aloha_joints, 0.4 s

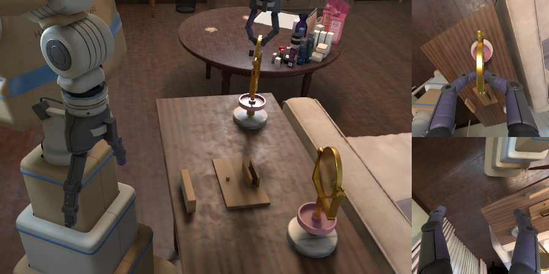R joints 135 45 -121 130 -72 25 80, 306 -297 337, 0 0 -100, 0 100 0, 126, tips 0 -74 146, 0 74 147. L joints 128 55 -139 85 -76 23 -60, 381 494 287, -3 -1 -100, 99 11 -3, 6, tips 0 11 145, 0 -11 146. Torso joints 600. Base. Camera 610 -703 791, -25 77 -59, 94 34 5
[2.227, 0.954, -2.424, 1.484, -1.328, 0.396, -1.045, 0.04, 0.000, 0.011, 0.145, 0.000, -0.011, 0.146, 2.360, 0.790, -2.120, 2.266, -1.265, 0.431, 1.393, 1.00, 0.000, -0.074, 0.146, 0.000, 0.074, 0.147, 0.600, 0.000, 0.000, 0.000]

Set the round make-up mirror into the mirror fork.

[2.215, 0.957, -2.421, 1.488, -1.316, 0.386, -1.038, 0.00, 0.000, -0.009, 0.135, 0.000, 0.018, 0.129, 2.360, 0.790, -2.120, 2.267, -1.265, 0.431, 1.394, 1.00, 0.000, -0.074, 0.146, 0.000, 0.074, 0.147, 0.600, 0.000, 0.000, 0.000]
